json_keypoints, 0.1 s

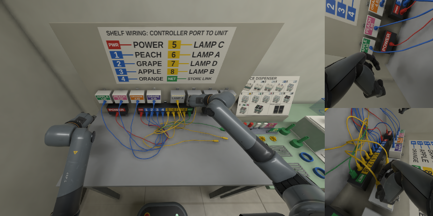R 642 -216 165, 75 -20 -63, 19 98 -8, 0, tips 14 34 108, 25 56 110, 6 46 63, -14 43 57. L 497 402 141, 29 52 -81, -95 25 -17, 16, tips 17 -24 108, 26 -68 109, 6 -44 75, -13 -40 66. Base. Camera 133 -2 621, 71 -2 -70, -3 -100 0
{"right": {"points": [551.8, -192.7, 241.3, 639.7, -225.9, 165.9, 643.4, -206.3, 164.4], "thumb": [14.1, 34.3, 108.2], "index": [24.7, 55.7, 109.5], "middle": [5.6, 45.6, 63.3], "ring": [-13.5, 42.6, 56.5]}, "left": {"points": [463.1, 339.6, 237.5, 480.5, 406.2, 137.7, 514.5, 397.1, 143.9], "thumb": [17.2, -23.7, 108.1], "index": [25.9, -68.2, 109.5], "middle": [5.6, -43.7, 74.8], "ring": [-13.1, -40.5, 66.3]}, "base": [0.0, 0.0, 0.000]}

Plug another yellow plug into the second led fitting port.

{"right": {"points": [550.0, -191.6, 242.2, 637.7, -224.8, 166.8, 641.5, -205.2, 165.2], "thumb": [20.6, 55.0, 95.3], "index": [22.7, 36.9, 95.3], "middle": [5.6, 45.6, 63.4], "ring": [-13.6, 42.6, 56.6]}, "left": {"points": [462.2, 339.8, 237.9, 479.7, 406.4, 138.1, 513.7, 397.3, 144.3], "thumb": [17.4, -23.2, 108.1], "index": [26.0, -67.7, 109.4], "middle": [5.6, -43.7, 74.4], "ring": [-13.3, -40.7, 66.2]}, "base": [-0.1, 0.0, 0.000]}
